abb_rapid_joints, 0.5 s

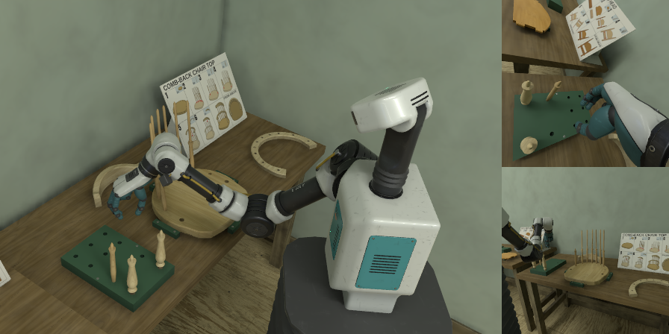R joints 35 13 95 24 -92 -13, 580 -270 215, -1 2 -100, 95 31 -1, 33, tips 15 23 124, 23 71 125, 6 71 126, -10 40 66, -21 39 60. Torso joints 348. Base. Camera 348 838 1244, -6 -80 -60, -99 -1 12
MoveAbsJ [34.5,12.9,94.7,24.4,-91.7,-12.8], vmax, fine, tool0;
g_MoveTo 32.9;
Set_thumb [15.3,22.8,124.2];
Set_index [23.4,70.8,125.4];
Set_middle [6.4,70.8,125.5];
Set_ring [-10.1,40.4,65.9];
Set_little [-21.1,39.2,59.6];
Set_torso [347.9];
Set_base [0.0,0.0,0.0];

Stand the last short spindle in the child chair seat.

MoveAbsJ [40.1,2.7,87.4,25.7,-92.9,-30.4], vmax, fine, tool0;
g_MoveTo 32.8;
Set_thumb [15.4,22.9,124.3];
Set_index [23.8,71.0,125.4];
Set_middle [6.4,71.1,125.5];
Set_little [-21.6,39.2,59.8];
